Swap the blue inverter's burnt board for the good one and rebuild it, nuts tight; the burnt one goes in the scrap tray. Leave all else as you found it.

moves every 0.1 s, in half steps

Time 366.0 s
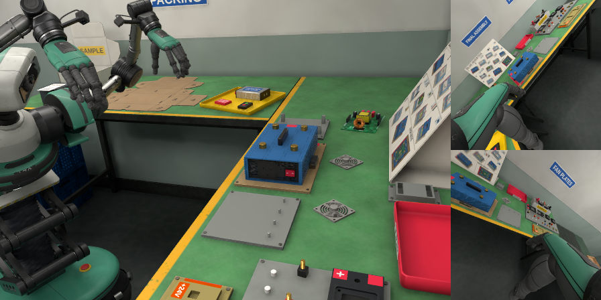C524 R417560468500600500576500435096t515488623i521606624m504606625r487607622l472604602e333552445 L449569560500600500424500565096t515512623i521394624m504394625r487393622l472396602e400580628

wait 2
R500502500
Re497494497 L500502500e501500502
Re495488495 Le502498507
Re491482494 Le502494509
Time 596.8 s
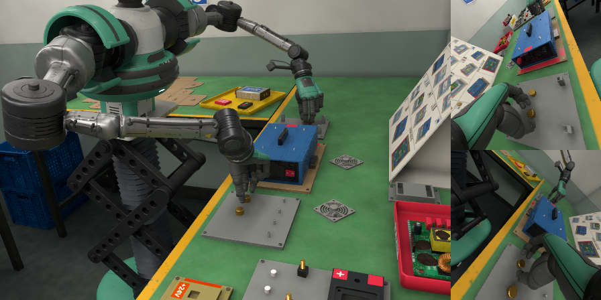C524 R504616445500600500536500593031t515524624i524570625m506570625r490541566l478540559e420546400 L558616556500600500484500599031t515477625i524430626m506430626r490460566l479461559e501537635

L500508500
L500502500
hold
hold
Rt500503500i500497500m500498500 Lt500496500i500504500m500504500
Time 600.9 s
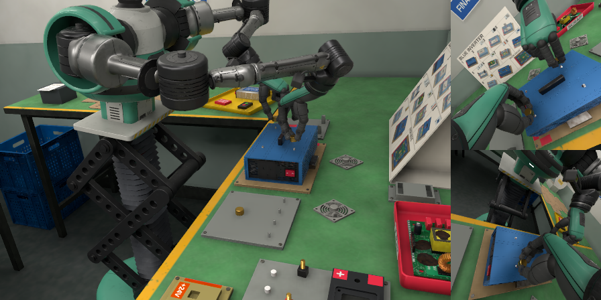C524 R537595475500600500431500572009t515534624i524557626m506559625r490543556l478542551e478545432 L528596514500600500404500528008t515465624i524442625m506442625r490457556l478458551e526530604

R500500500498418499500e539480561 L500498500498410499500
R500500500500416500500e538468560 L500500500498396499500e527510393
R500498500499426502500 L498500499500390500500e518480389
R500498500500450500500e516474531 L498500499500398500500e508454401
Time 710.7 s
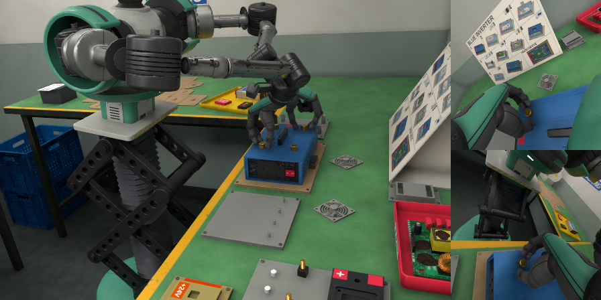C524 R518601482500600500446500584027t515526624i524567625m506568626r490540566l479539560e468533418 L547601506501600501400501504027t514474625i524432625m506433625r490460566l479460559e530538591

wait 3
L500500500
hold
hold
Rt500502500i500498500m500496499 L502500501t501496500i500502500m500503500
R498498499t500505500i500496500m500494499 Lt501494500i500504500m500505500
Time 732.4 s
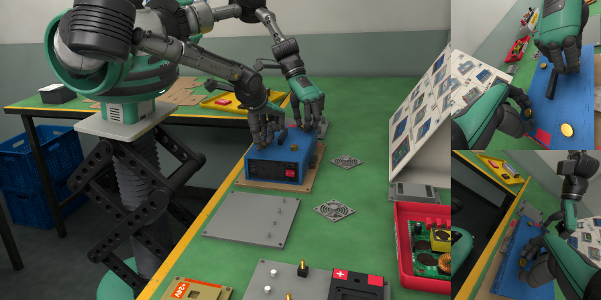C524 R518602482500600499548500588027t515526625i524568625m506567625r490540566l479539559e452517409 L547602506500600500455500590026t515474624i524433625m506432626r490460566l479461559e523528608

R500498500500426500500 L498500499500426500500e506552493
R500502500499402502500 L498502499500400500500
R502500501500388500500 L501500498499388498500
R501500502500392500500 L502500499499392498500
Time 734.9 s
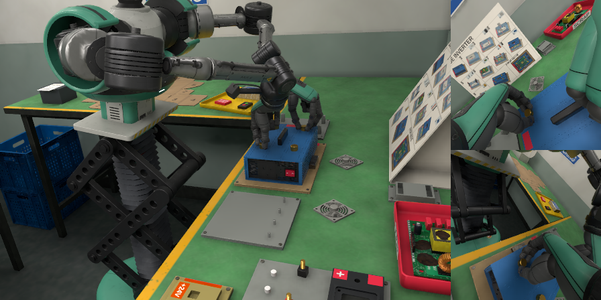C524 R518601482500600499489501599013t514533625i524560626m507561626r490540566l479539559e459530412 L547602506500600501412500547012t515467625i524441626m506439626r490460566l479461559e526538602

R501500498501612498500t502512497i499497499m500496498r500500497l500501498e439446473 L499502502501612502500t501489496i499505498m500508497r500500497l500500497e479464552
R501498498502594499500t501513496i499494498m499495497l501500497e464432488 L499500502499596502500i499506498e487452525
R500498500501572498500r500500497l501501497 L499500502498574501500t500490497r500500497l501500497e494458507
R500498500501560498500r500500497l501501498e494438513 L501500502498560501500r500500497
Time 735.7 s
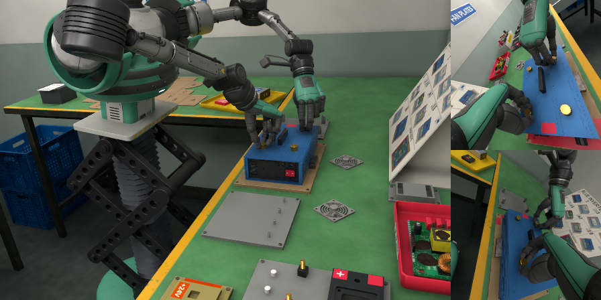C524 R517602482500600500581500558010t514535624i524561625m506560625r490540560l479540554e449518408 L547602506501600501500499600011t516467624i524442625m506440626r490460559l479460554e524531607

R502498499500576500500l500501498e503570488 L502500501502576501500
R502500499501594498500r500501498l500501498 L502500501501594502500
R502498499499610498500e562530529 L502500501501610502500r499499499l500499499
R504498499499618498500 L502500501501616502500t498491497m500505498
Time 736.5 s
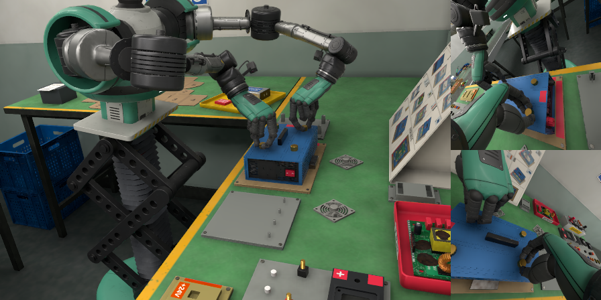C524 R517602482501600501569500427009t510534625i524559625m506558624r490542556l478542551e472534422 L548602506501600500599500515009t520466624i524440626m506443625r490458556l478458551e531539575

R500498500498610501500e564462584 L499502502502610501500t493490497i499507498
R501498498498590501500t509513496e544454566 L499500504502590501500t491490496
R501498498499562502500e525464544 L501500504502562499500t489490497i499507498m501499500
R501498496499532502500t512513497 L501500504502532499500
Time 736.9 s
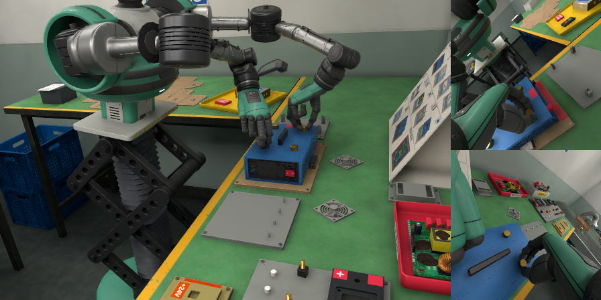C524 R518602483501600500514500401009t508535624i524558625m506559625r489543556l478542551e481527435 L548602505500600499589500454008t524465624i524439626m505446624r490457556l478458551e530538561

hold
Rt513514497
Lt492489496m501496501
Rt510512497m500498499 Lt493491497i499507498m501497501
Rt504505499i499498500m500499500e501490504 Lt497496499i500503499m500499500
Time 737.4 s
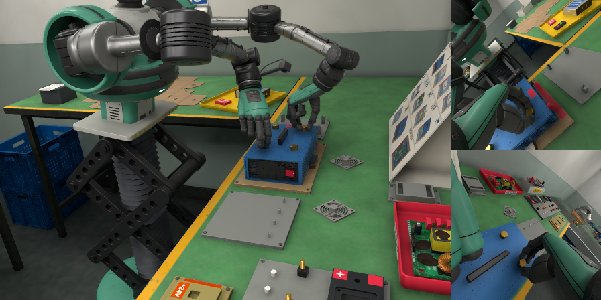C524 R517601483501600500509500400010t510534625i524559625m506558624r489543556l478542551e481527436 L547602505500600500586500450009t518466625i524439626m506446624r490457556l478458551e530538560

Rt499500500i500500499m500501500 L502502507t500501500i500499500
R502500499500500500500t500499500i500501500m500502500e500478506 L502502507501498498500t500501500i500499500
R502500499500496500500t501499500i500502500m500503500e499476504 L502502507500496500500t500502500i500498500m500497500
R502500501500484500500t502498499i500503500m500503500e496476499 L502500507500482500500t499502500i500497500m500496500
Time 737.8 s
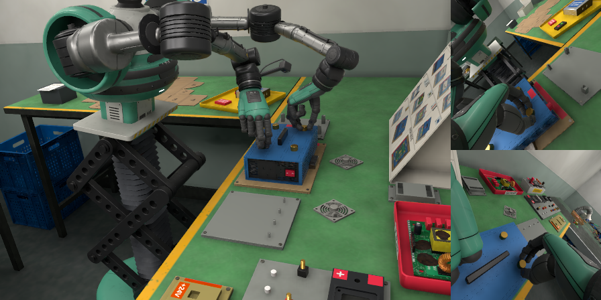C524 R518601482501600500510499400014t507531625i524560625m506560624r489543556l478542551e481523437 L547602505500600500587500450012t519469625i524438626m506446624r490457556l478458551e530538560

R499500502499468502500t503496499i500505500m500505500r500500501 L502500507500466500500t499504500i500495500m500493501r500500501
R500500500499438502500t506492499i500507500m500507500r500499502l500499501 L503502503499436498500t498507500i500493500m501487501r500501502l500501501
R500500500499408502500t506494500i500505500r500498506l501498505 L501502502499408498500t497507499i500496500m501487501r500502506l501502505e508502571
R500500500500392500500t504498501m500503501r500499504l501498504 L499500502499388498500t496506499m501494501r500501504l500502504
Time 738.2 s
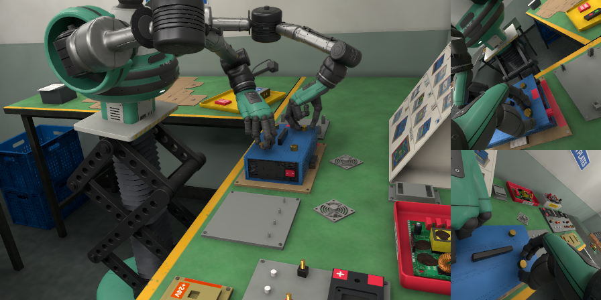C524 R518602482500600499548499412027t513525624i524567625m506567624r490541558l478541552e478519432 L548602506501600501599499487027t517475625i524433625m506432625r490458558l478459553e531539569

R498498499500386500500r500499506l501499506 L498500501498384499500t498501500i499499500l500500504
R498498499500386500500r500499505 L500500500496382499500t499498500m500502500r500502504l500501504e494498614
R500498500500386500500t501501500l500500504 L500500500496382499500l501501504
R500500500502386501500r500500502e414486435 L500500500496382499500t500498500e478482610
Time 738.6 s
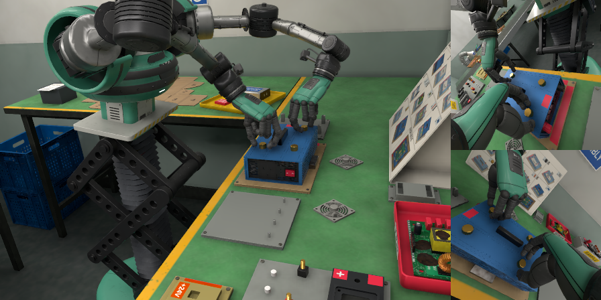C524 R518601482500600499596499472027t514525625i524568625m506568625r490540565l479539559e464515418 L548602506501600501578498562028t515475624i523432625m507432625r490461564l478461558e530538590

R499500498501386502500 L499500502496384499500r500500502
R501500498502404501500e438490462 L500500500496402499500r500499501
R502498499502426499500e461504477 L498500499496424499500r500499501
R502500499502456499500 L499500498498456499500
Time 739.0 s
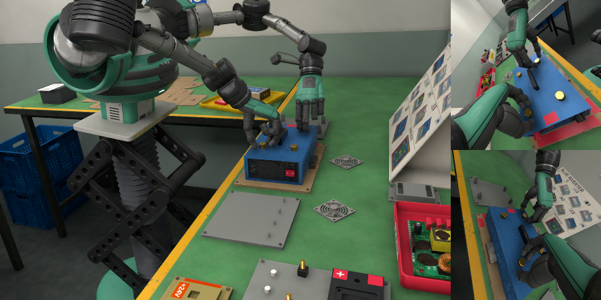C524 R517602482500600499593500538026t515526625i524568625m505565625r490540566l478540560e452513411 L548602506500600501522499598026t515474624i523433625m506433625r490460565l479461559e525534604

Re491504494 L498500499498482499500i501499500
Rm502505501
hold
Rm502507502
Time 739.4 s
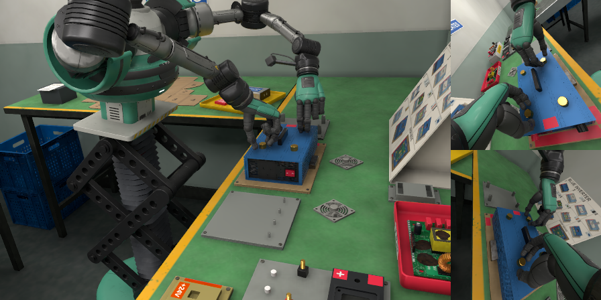C524 R517601482501600500589499546025t515526625i524568625m506563624r490540566l478540560e450514410 L547602506501600500514500599027t515474624i524432625m506433625r490460566l479461559e525533606

Rm501508502
hold
Rm500508502 L504500501i500501500
Rm500508502
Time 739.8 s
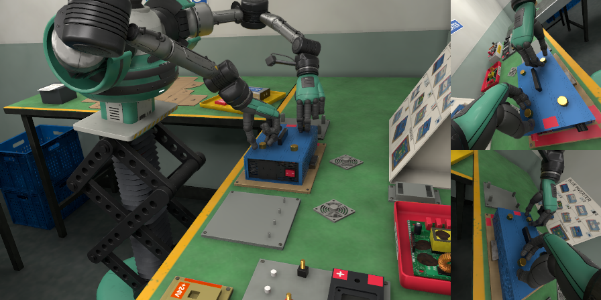C524 R517601482501600500589499546026t515526625i524568625m507565625r490540566l478540560e450514410 L547602506501600500514500599027t515474624i524432625m506433625r490460566l479461559e525533606

Rm500508502
Rm500509502
hold
Rm499509502
R506500500499502502500t500505500i500497501m500499501 Lt500496500i500504500m500504500
R506500502t500506500m500496501e506510502 Lt500495500
R506502502499504502500t500506500i500495500m500495500e503516497 Lt500495500i500504500m500505500
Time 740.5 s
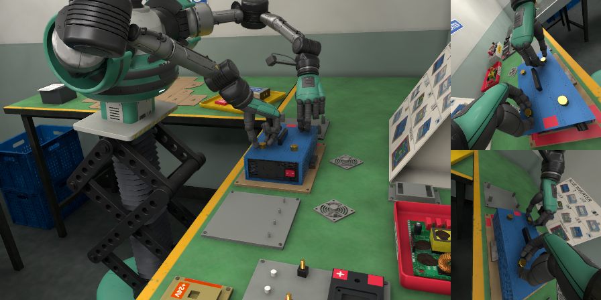C524 R518601482501600499589499546018t515530625i524565626m507563626r490540566l478540560e451514410 L548602506501600500514500599019t515470624i524436625m506436625r490460566l479461559e525533606

R502502501499506502500t500505500i500493500m500494500e500518494 L502500501500504500500t500496500i500504500m500505500
R501502498500512500500t500500499i500494500m500494500e500520494 L500500500500510500500t500496500i500504500m500505500
R500500500500524500500i500494500m500494500 L500500500502524501500t500495500i500505500m500505500
R500500500500546500500t500504499i499497499m499498499 L500500500502544501500t500498500i499501500m500501500
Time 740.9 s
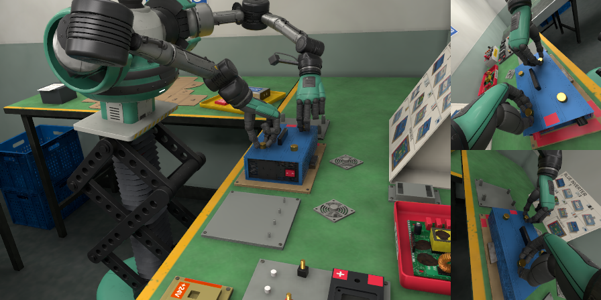C524 R518601482501600499594499535013t515531624i524559626m507558626r490540566l478540560e451518409 L548601506501600501526499597012t515467625i525439626m507441626r490460566l479461559e525534605

R500502500500572500500t501515496i498493497m499495496r500500498l501500498 L499502502502572501500t501489496i498505498m499505497r500500499l500500499
R500500500500586500500t503523492i498490495m499491494r500500497e551518526 L499502502501586502500t502480492i498510496m499509495r500500497l500500497e521518437
R500500500500580500500t504524491i498488495m499489494l501500497 L500500500501580502500t502477490i498514495m499511495l501500497
R500498500501558498500t506524491r500500497 L498500499499560502500t500478491r500500497
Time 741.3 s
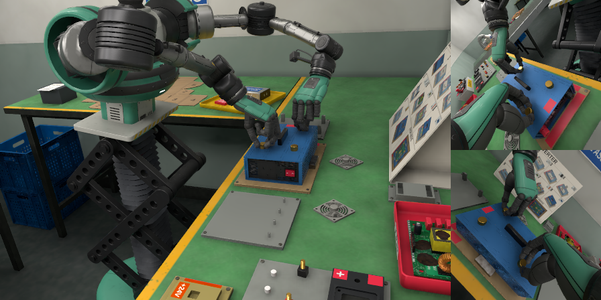C524 R518602482500600500598500482008t511534623i525557625m505556624r490540563l479540557e459522413 L548602506500600500571500571008t519464624i524439625m505443624r490460563l479461556e529538594

R500498500501530498500t508525491i497489496m500489495r500500497l501500498 L498500501500532500500t498478491i498514495r500500497l501499498
Rt510524491i497489496r500500497l500500498 Lt496478491l500500498
Rt511524491r500500497l500500498 Lt495478491m501507496r500500497l500500498
Lt494478491l500500498
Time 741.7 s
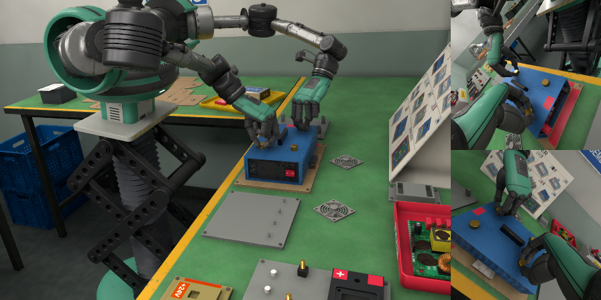C524 R518602482501600500597499474007t511535623i525558625m507556624r490540559l479540554e462523414 L548602506500600500577500564008t520465624i524439625m505444624r491460560l479461554e530539590

R501498502499502502500i496487495r500501497l500501498 Lr500499497l500499498
R501498502499508502500 L497500503502508501500
R501498502500516500500t512524490l500501498 L497500503502516501500
R501498502500524500500e521498516 L495500503502524501500t492478490r499499499l500499499
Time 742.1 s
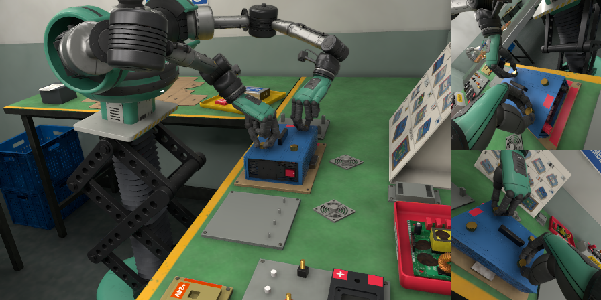C524 R518602482501600500594499467007t510535624i524558625m507556624r490541557l478541552e463523415 L548602506500600500581500559008t521465624i524439625m506444624r491459557l479460552e530539589

R502498501500530500500t513525490r500501499l500501499 L495500503500530500500
R501498502500530500500 L496500505500532500500
R502498501500526500500 L496500505502528501500t490477490m500505497r500499499l500499499
R502498501500518500500t515525490r500502499 L496500505502518499500
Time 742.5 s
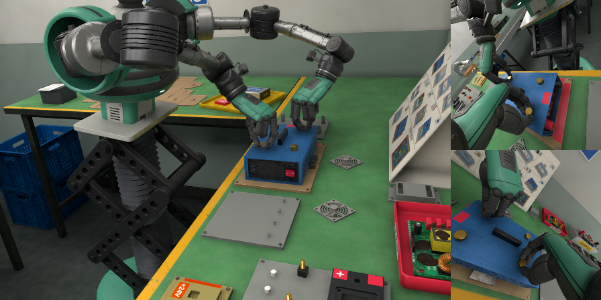C524 R518602482500600500587500450007t509534624i524557625m507556625r490542556l478542551e468524419 L548602505500600500590500543007t515464623i524439625m506446623r490458556l478458551e531540584

hold
Lt496479491m500503498r500499499
Rt517526490
hold
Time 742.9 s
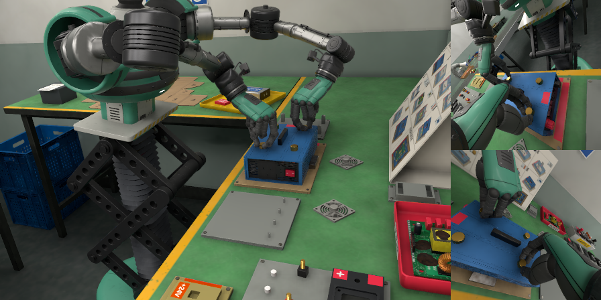C524 R518602482500600500586499449007t510534624i524557625m507556625r490543556l478542551e468524419 L548602505500600499591500541007t515464623i524438625m506446623r490457555l478458551e531540583

R501498502500504500500 Lt497487495i499509497m500502499
R501498502500512500500t518526489 Lt499498500i500502500m500501500
R501498502500522500500 Lt500501500i500499500m500499500
R501498502500528500500e519502520 Lt500501500i500498500m500498500
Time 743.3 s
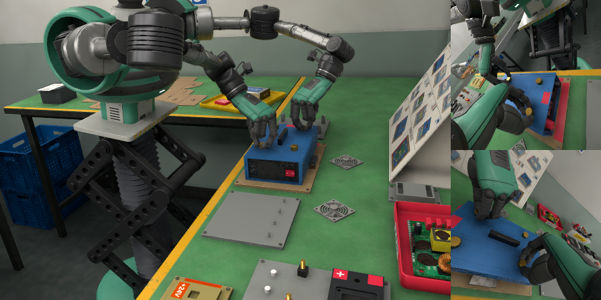C524 R518602482500600500581499441008t510534624i524557625m507556625r490543556l478542551e470525421 L548602505500600500591500541010t516467624i524437626m505446624r490457555l478458551e531540583

R501498502500532500500 Lt499501500i500498500m500497500
R502498501500530500500 Lt499502499i500497500m500496500
R502498501500524500500 Lt499507500i500492500m501488501r500501502l500501502
Lt500508500i500490500m501484501r500502506l500501503
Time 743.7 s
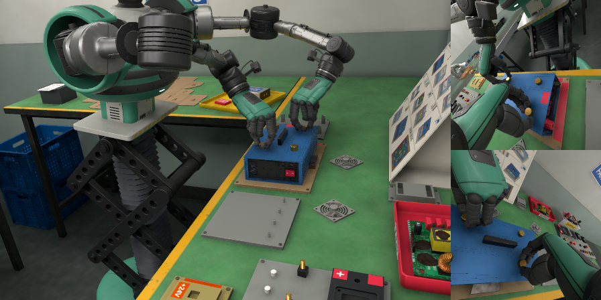C524 R518602483500600499569499428009t513534624i524557625m507558625r490543556l478542551e473526424 L548602506500600500591500541021t515471624i523433625m506437624r490458557l478459552e531540583

Rm498488494 Li500490500m502484501r500501505l501502506
Li500493500m501494501r500501503l500501504
Lm500501501r500500502l500500503
Lr500500502l500500502
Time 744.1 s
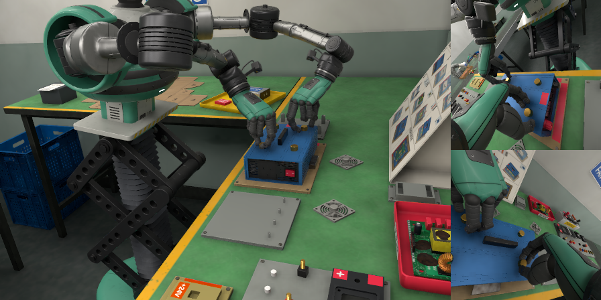C524 R518602483500600499569499427008t513534624i523557625m505557625r490543556l478542551e473526425 L548602506500600500591500541034t515475624i523425625m507429625r490459562l478460557e531539583

Li501500500r500500502
Li500503500r500500502
R501500498500502500500 L499500498i500504500r500500502l501500501
Lt500501500r500500502
hold
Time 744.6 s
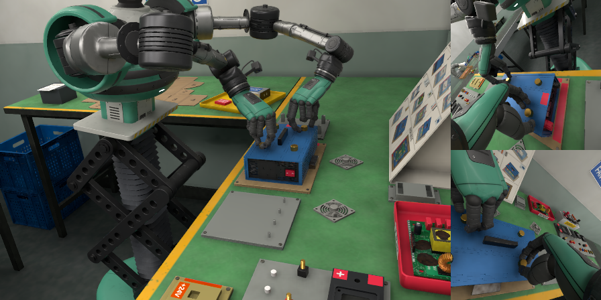C524 R518602483501600500569499427008t514534624i523557625m505557625r490543556l478542551e474527425 L548602506501600500591499541032t515476624i524428625m506430625r490459565l479460559e531539583

Lr500501501l500501501
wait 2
R501498496500508500500
R501498496500518500500
R501498498500528500500
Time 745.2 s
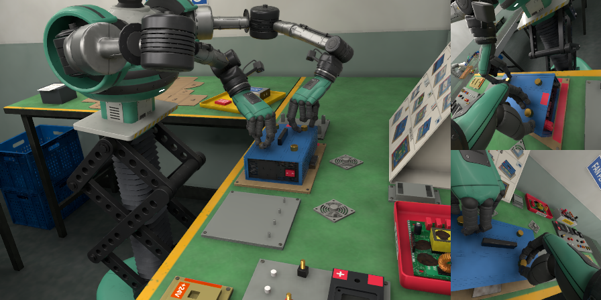C524 R518602483501600500563499423008t513534624i523557625m505557625r490543556l478542551e474527425 L548602506501600500591499541032t515477624i524428625m506430625r490460566l479461560e531539583

R501500498500532500500e516506517
R501500498500532500500
R501498498500528500500
R499498498500518500500 Lm500499500
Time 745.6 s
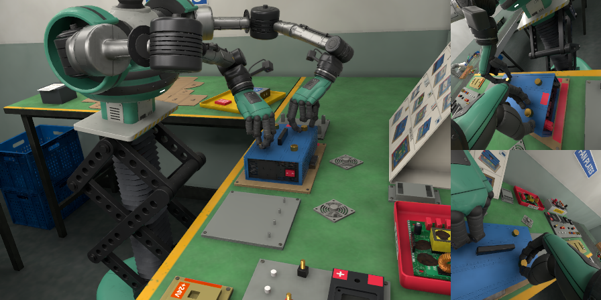C524 R518602483501600500548499412008t511534624i523556625m505558625r490543556l478542551e477529429 L548602506501600500591500541032t515477624i524428625m506430625r490460566l479461560e531540583

R499500496500510500500
hold
hold
Rt510516495i498493497m500492497 L501486498t500504500i500496500m500496500e501488498
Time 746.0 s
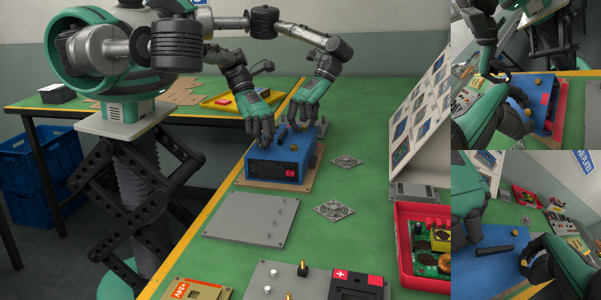C524 R518602483501600500546499411008t512534624i523556625m505558625r490543556l478542551e478529429 L548602506501600500591499541033t515477624i524428625m506430625r490460566l479461560e531540583

R499496498t502503500i500499500m500498500 L501468498i500495500e499480502
R499482498t500499500i500501500m500501500 L499440498i500497500e501470502
R499464498t500499500i500502500m500502500e495476496 L498420501i500501500e500468508
R499434498t501499499i500502499m500502499e491438502 L500406508e499462510
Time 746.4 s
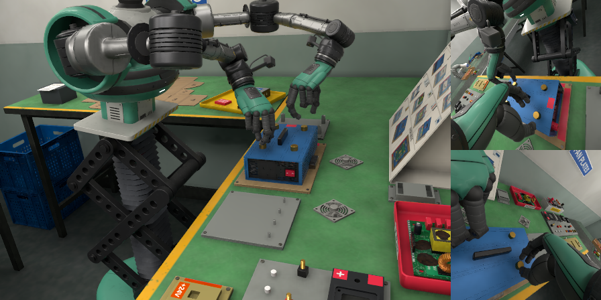C524 R518597482501600500545499411011t511532624i524558625m505559626r490543556l478542551e477527429 L548589506501600500591499541040t515480624i524425625m506426625r490460566l479461560e531535584

R499412498t501495500i500506500m500506500r500498502l500499502e484406506 L502406521e497462518
R502402486t502491500i500511501m501510500r500499504l501498503e471412494 L511434553e493474540
R507410467t503488500i500514501m501513500r500497505l501497504e459442476 L517466581e488488561
R514442433t502492500m501509500r500499506l501499504e448474455 L520490595e486502567
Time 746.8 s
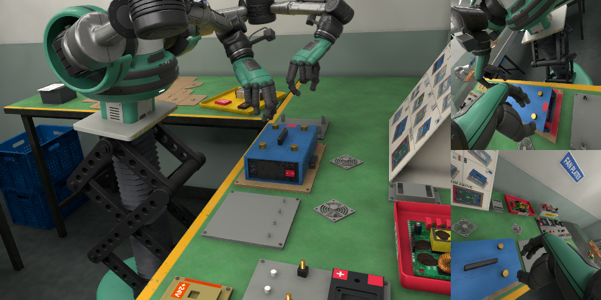C524 R519579478501600500545499411034t514522624i524571626m506572625r490540560l479539555e472512427 L550578518501600500591499541039t515480624i524426625m506426625r490460566l479461560e529529592

R519476406l500500504 L520498588e483502562
R521496394r500501503 L515502568e485502546
R521498400t501499500r500500502l500500502 L511498544
R517498422500500500500r500500502 L504498522
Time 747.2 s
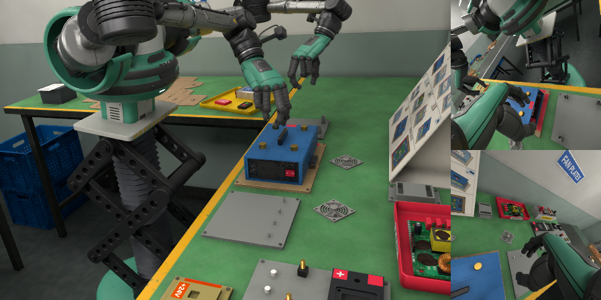C524 R523577458501600500545500411039t515520624i524574626m506574625r490541565l478539559e460511416 L553577530501600500591499541039t515480624i524426625m506426625r490460566l479461560e526529602

R510500447 L502500509
R505500474
hold
R500500500
hold
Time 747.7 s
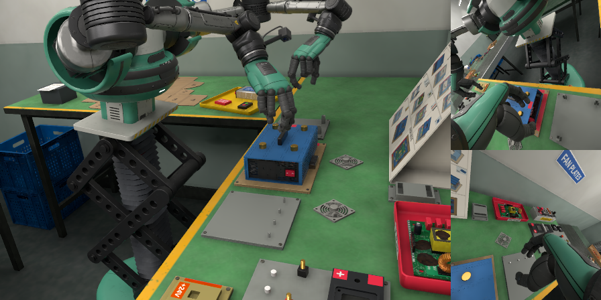C524 R524577453501600500545500411039t515519624i524574626m506574625r490541566l478539559e456513413 L553578531501600500591499541039t515480624i524426625m506426625r490460566l479461560e526529602

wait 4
L499498502
hold
hold
hold
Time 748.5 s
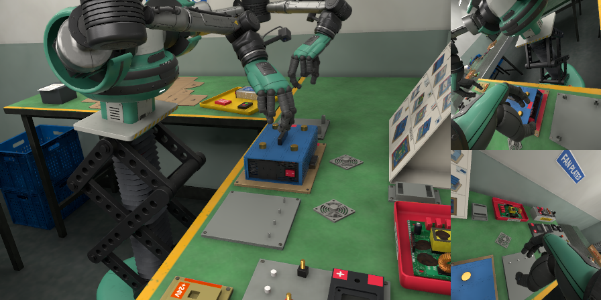C524 R524577453501600500545500411039t515519624i524574626m506574625r490541566l478539559e456513413 L553577531501600500591499541039t515480624i524426625m506426625r490460566l479461560e526529602

hold
hold
hold
hold
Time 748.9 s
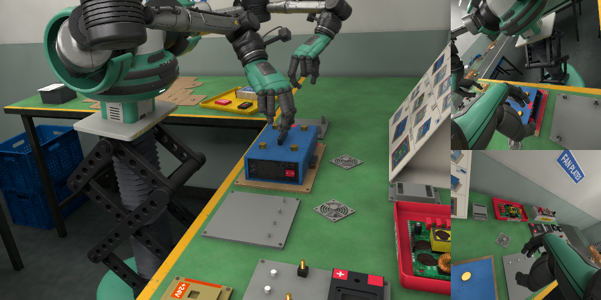C524 R524577453501600500545500411039t515519624i524574626m506574625r490541566l478539559e456513413 L553577531501600500591499541039t515480624i524426625m506426625r490460566l479461560e526529602

hold
hold
hold
hold
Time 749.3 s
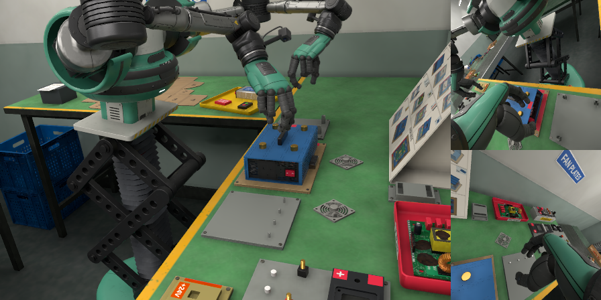C524 R524577453501600500545500411039t515519624i524574626m506574625r490541566l478539559e456513413 L553577531501600500591499541039t515480624i524426625m506426625r490460566l479461560e526529602

done
